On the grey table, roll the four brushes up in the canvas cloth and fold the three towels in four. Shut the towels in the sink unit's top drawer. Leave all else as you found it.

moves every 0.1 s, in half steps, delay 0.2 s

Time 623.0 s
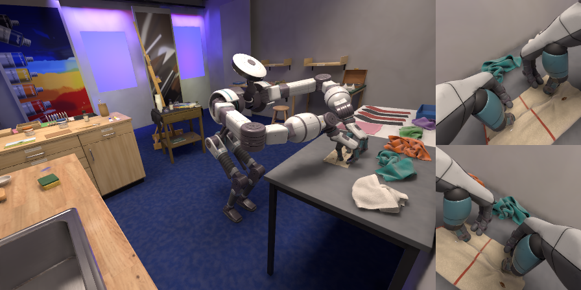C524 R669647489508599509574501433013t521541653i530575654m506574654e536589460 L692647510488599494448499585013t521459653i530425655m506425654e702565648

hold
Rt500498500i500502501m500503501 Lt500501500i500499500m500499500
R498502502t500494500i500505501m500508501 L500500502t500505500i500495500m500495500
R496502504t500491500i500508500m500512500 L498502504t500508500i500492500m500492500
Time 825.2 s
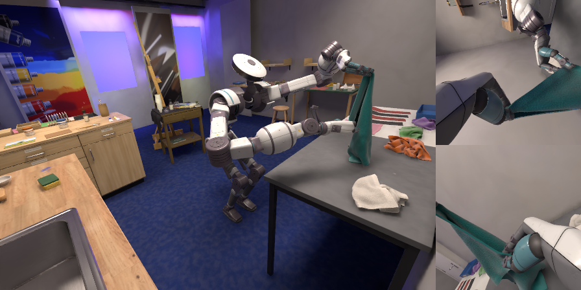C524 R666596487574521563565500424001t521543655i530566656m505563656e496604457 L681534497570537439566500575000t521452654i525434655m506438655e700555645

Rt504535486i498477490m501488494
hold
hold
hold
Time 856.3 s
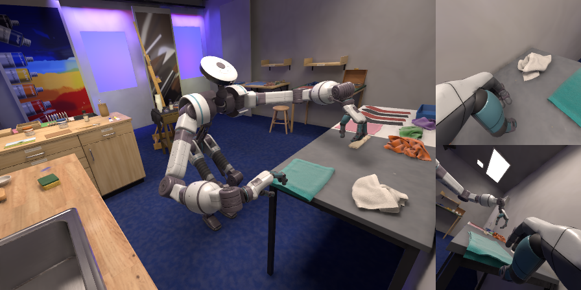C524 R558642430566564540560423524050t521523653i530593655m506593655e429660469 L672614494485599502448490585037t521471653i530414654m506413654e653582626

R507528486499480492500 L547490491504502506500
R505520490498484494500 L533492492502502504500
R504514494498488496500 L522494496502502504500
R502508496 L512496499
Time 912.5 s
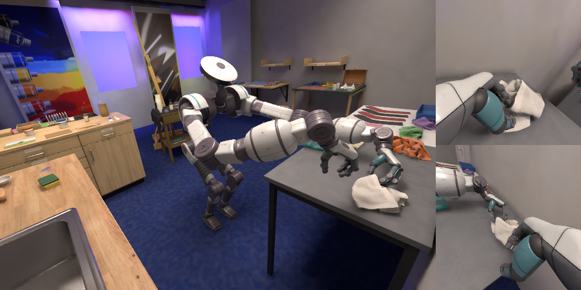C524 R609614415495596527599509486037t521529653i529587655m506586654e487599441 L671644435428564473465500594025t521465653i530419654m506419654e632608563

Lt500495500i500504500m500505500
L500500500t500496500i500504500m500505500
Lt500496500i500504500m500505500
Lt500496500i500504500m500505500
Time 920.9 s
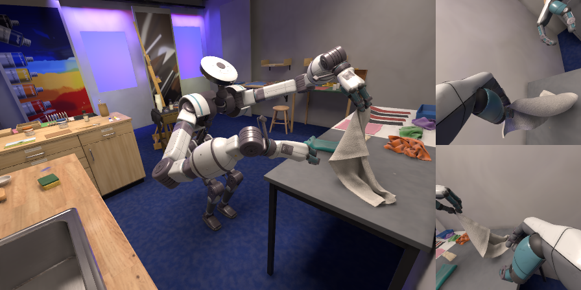C524 R580599422553559561577497437049t521523653i530593655m506593654e435621443 L651562455550585486515507599000t522448653i526431656m505438655e646554593

R491494507509508491500 L485470519497512482500
R491494507511508491500 L482470521497512482500
R491492507511506493500 L480470521495512482500
R493494508509506493500 L482470521495510482500
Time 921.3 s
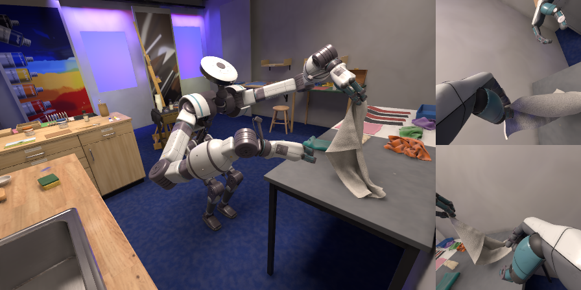C524 R578597424560551561573497431049t521523653i530593655m506593654e429624445 L648554459561576478525508596000t522448653i526431656m505439655e647553599

R493494508509508493500 L484470521495510482500
R491494509509508491500 L483470519497512482500
R491494507509508491500 L480470521497512482500
R491494507509508493500 L480470523495512482500
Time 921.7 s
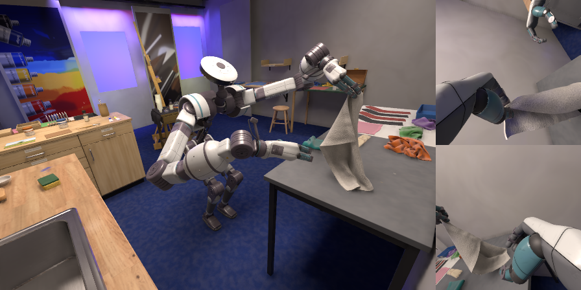C524 R577596425565545561569497428049t521523653i530593655m506593654e426625447 L645548463568567471533508594000t522448653i526431656m505439655e647552603

R493494508509508493500 L482472523495512482500
R493492508509506493500 L482472523495512482500
R493496508509506493500 L482472523497512482500e500488528
R494494506509508493500 L480472523497512482500
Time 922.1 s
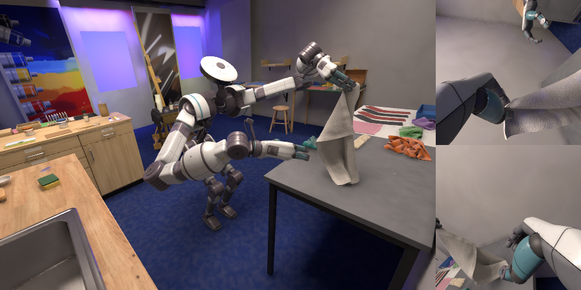C524 R575594427572536559564498423049t521523653i530593655m506593654e420627449 L641541467574555462543505590000t522448653i526431656m505439655e648551610

R494494506509508493500 L482474521497510484500
R496494506507506492500 L485480517497508486500
R498496506504504494500 L491486511497506490500
R498500502504502498500 L493490508498504494500
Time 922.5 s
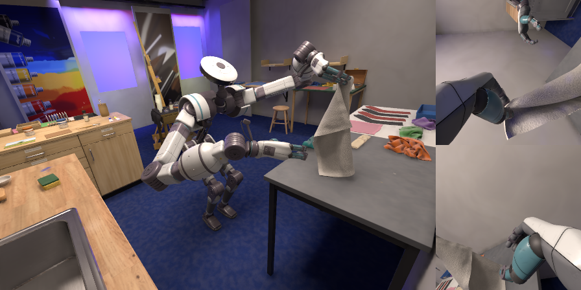C524 R574592428577529557560499420049t521523653i530593655m506593654e417628451 L637535471577545455550501587000t522448653i526431656m505439655e648550615

hold
R500500500
hold
hold
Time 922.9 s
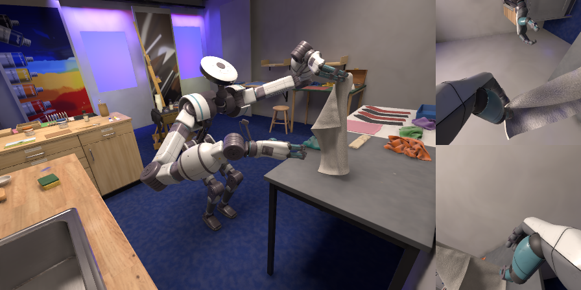C524 R574592428578526557558500419049t521523653i530593655m506593654e416629451 L636533473578541453552500586000t522448653i526431656m505439655e648550616

L500500502500500498500
hold
L500498500
hold
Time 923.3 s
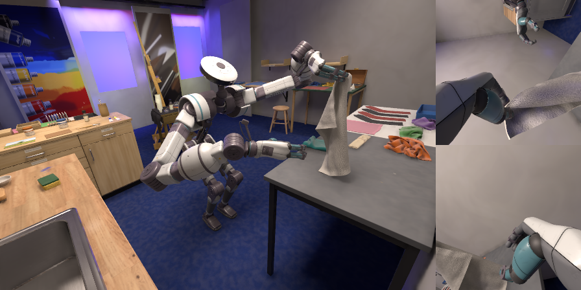C524 R574592428578526557559500419049t521523653i530593655m506593654e417629451 L636533473578541453552500586000t522448653i526431656m505439655e648550617

hold
hold
hold
hold
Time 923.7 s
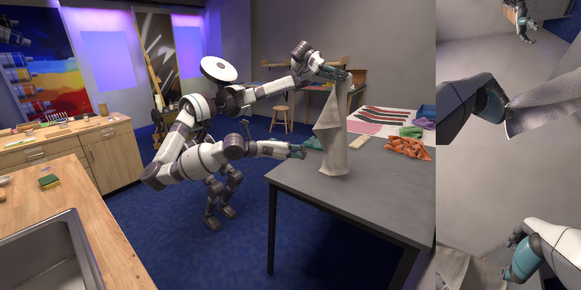C524 R574592428578526557559500419049t521523653i530593655m506593654e417629451 L636533473578541453552500586000t522448653i526431656m505439655e648550616

hold
hold
hold
hold
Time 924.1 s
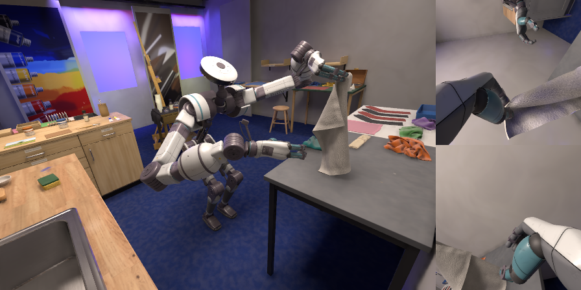C524 R574592428578526557559500419049t521523653i530593655m506593654e417629451 L636533473578541453552500586000t522448653i526431656m505439655e648550616

hold
hold
hold
hold
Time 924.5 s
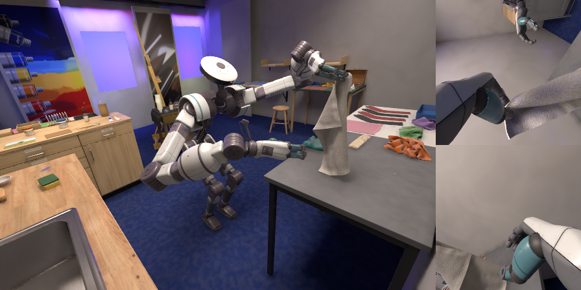C524 R574592428578526557559500419049t521523653i530593655m506593654e417629451 L636533473578541453552500586000t522448653i526431656m505439655e648550616

hold
hold
hold
hold
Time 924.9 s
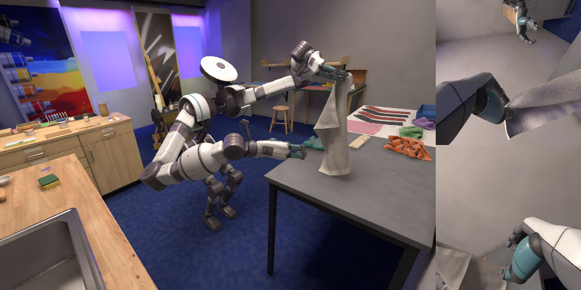C524 R574592428578526557559500419049t521523653i530593655m506593654e417629451 L636533473578541453552500586000t522448653i526431656m505439655e648550616

hold
hold
hold
hold
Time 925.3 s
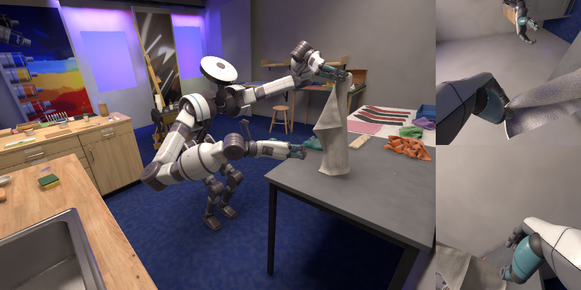C524 R574592428578526557559500419049t521523653i530593655m506593654e417629451 L636533473578541453552500586000t522448653i526431656m505439655e648550616

hold
hold
hold
hold
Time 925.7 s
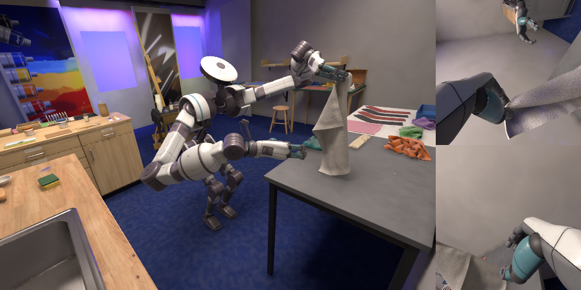C524 R574592428578526557559500419049t521523653i530593655m506593654e417629451 L636533473578541453552500586000t522448653i526431656m505439655e648550616

hold
hold
hold
hold
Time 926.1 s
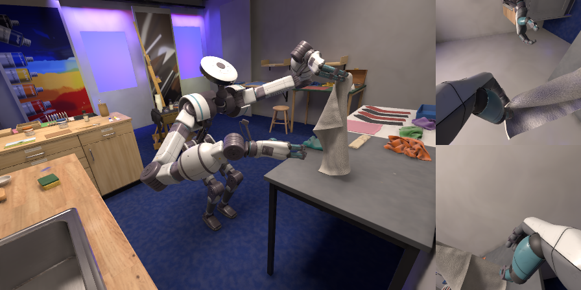C524 R574592428578526557559500419049t521523653i530593655m506593654e417629451 L636533473578541453552500586000t522448653i526431656m505439655e648550616

hold
hold
hold
hold
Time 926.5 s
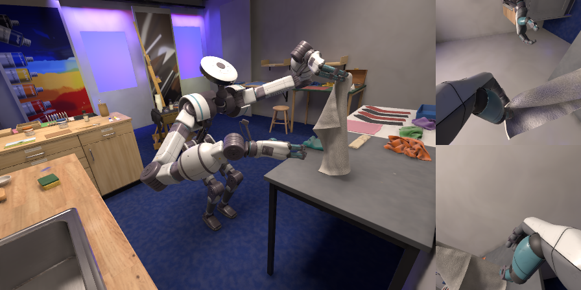C524 R574592428578526557559500419049t521523653i530593655m506593654e417629451 L636533473578541453552500586000t522448653i526431656m505439655e648550616

hold
hold
hold
hold
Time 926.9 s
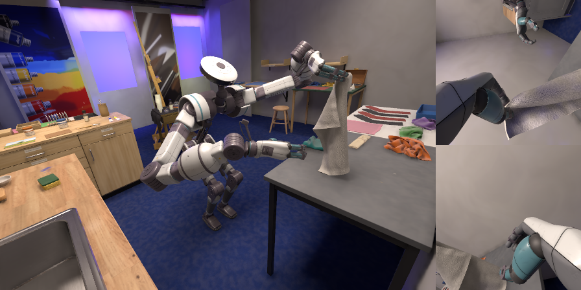C524 R574592428578526557559500419049t521523653i530593655m506593654e417629451 L636533473578541453552500586000t522448653i526431656m505439655e648550616

hold
hold
R504500500t500503500i500498500m500498500 L500500500500504500500
R508498503500498498500i500499500m501500500 L500500502500506500500
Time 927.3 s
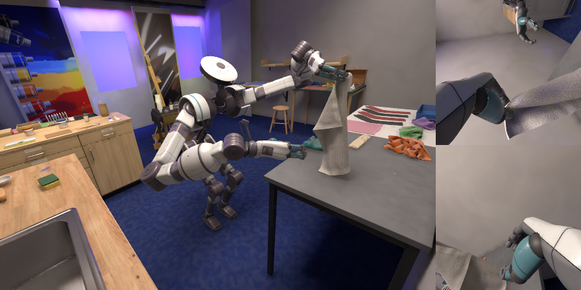C524 R574592428578526557559500419049t521523653i530593655m506593654e417629451 L636533473578541453552500586000t522448653i526431656m505439655e648550616

R514496505500496498500t501508499i500496499m500498500 L502500502500508500500
R518494505500494500500t500501500i500498500 L502500502500512500500
R524494506502492500500t500502500i500498500m500499500 L502502502500516500500
R527494508502492500500t500506499i500495499m500498499 L502502502500518500500
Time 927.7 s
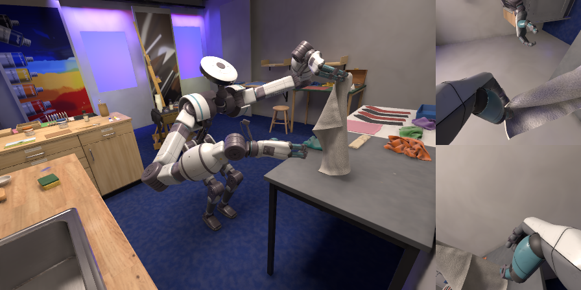C524 R576591429578526558560500420044t521527653i529591655m506592654e418629451 L636533473576541450555500584000t522448653i526431656m505439655e649550618

R529492510500492500500t500498500i500499500m500498500 L502504502500518500500
R527490508500492498500i500501500 L504502502500518500500
R529492510500490498500 L502500502500518500500e503510518
R529494508502490500500 L502500502500518500500
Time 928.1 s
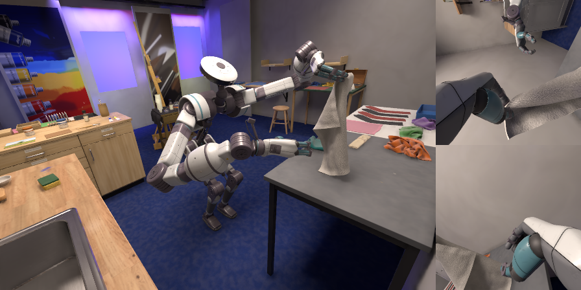C524 R581590431574525562564500423037t522531653i529587654m506590654e426630449 L636533473570541441564500577000t522448653i526431656m505439655e649553621

R529492508502492500500 L502500502500518500500
R527492508500492500500e533496492 L504502502500520502500
R527492510500490498500e534496494 L502502502500520500500
R527492508500490498500e538498495 L504502502500518500500
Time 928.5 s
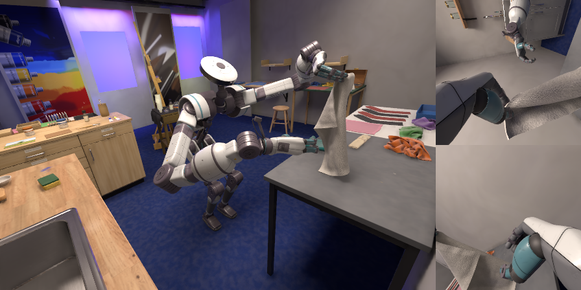C524 R587588433570524567569501428042t521527653i529589654m506589654e434632448 L636533473562541433573500568000t522448653i526431656m505439655e650556624

R529492508500492500500e540502497 L502500502500518500500
R529494508502492500500e540502497 L502502502500518500500
R529492510502492500500 L504500502500518500500
R529492508500492500500 L504502500500518500500
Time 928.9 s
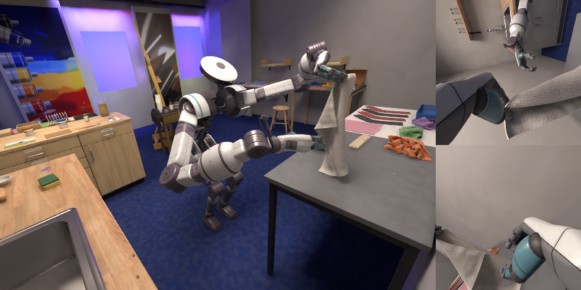C524 R592586435565524572574500433042t521527653i529589654m506589654e442631447 L636534473552541425582500557000t522448654i526431656m505439655e651559625

R529492508500492498500 L502502500500520500500e502514498
R527494508500490498500 L504500500500520500500
R527492510500490500500 L504500502500518500500
R529490508502492500500 L504502502500518500500
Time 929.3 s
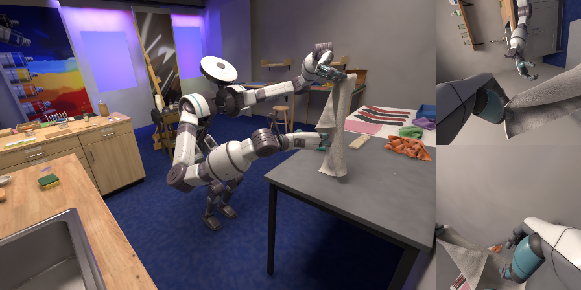C524 R598585437560523576578501438042t521527653i529589654m506589654e450631446 L636534473542541419589500546000t522448654i526431655m505439655e651562624

R529492510502492500500 L502502500500518500500
R529492508500492498500 L502502500500518500500
R529492510500490498500 L502500500500518500500
R529494508500490500500 L504500500500518500500
